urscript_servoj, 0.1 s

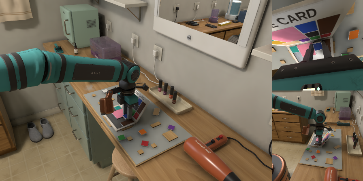R joints -25 8 103 0 69 -166, 658 274 40, 0 0 -100, 19 -98 0, 28. Base. Camera 393 -461 663, 32 78 -53, 93 -37 3
servoj([-0.4319, 0.1379, 1.8034, -0.0040, 1.1979, -2.9006])
rq_move(189)
set_base([0.000, 0.000, 0.0000])

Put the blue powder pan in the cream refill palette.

servoj([-0.4325, 0.1411, 1.8042, -0.0040, 1.1943, -2.8994])
rq_move(199)
set_base([0.000, 0.000, 0.0001])
